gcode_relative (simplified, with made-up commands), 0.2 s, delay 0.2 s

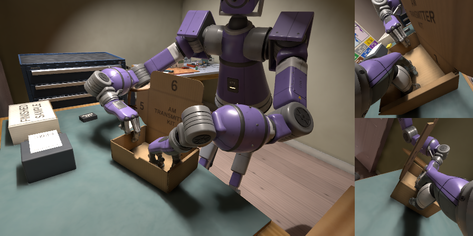R 500 -147 59, 0 26 -97, 0 97 26, 3, tips 15 36 123, 22 54 125, 7 54 125, -10 43 56. L 526 21 30, -8 -3 -100, -1 100 -3, 26, tips 15 -26 124, 24 -67 125, 6 -67 125, -10 -40 66. Base. Camera 917 334 419, -74 -53 -41, -60 80 5

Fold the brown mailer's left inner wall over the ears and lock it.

T1 G91 G1 X-0.8 Y-0.3 Z-7.4 A0.0 B0.0 C0.0 S0.0
T1 M100 (thumb) -1.0 -7.1 4.1
T1 M100 (index) 1.1 3.9 2.0
T1 M100 (middle) 0.5 4.0 2.1
T2 G91 G1 X0.0 Y0.0 Z0.0 A0.0 B0.0 C0.0 S23.9
